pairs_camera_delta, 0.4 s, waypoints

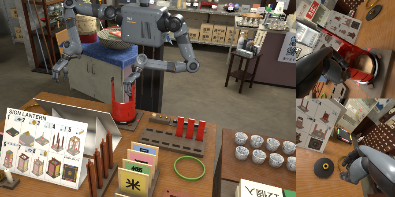R -545 -114 1569, -4 86 51, -65 37 -66, 17, tips 17 30 123, 25 64 125, 6 63 125, -13 40 67. L -107 -28 1547, 12 96 26, 73 -26 63, 4, tips 17 -35 123, 24 -55 125, 6 -55 124, -14 -43 56. Base. Camera 938, 4 -86 -51

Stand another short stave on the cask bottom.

R: position x=+0 y=+0 z=+0 grip=+1 thumb thumb_x=+0 thumb_y=+0 thumb_z=+0 index index_x=+0 index_y=+1 index_z=+0 middle middle_x=+0 middle_y=+0 middle_z=+0 ring ring_x=+0 ring_y=+0 ring_z=+0 | L: position x=+0 y=+0 z=+0 grip=+12 thumb thumb_x=+0 thumb_y=+6 thumb_z=+0 index index_x=+1 index_y=-8 index_z=+0 middle middle_x=+0 middle_y=-7 middle_z=+0 ring ring_x=+0 ring_y=+1 ring_z=+3 | base forward=+0 left=+0 turn_left=+0.0
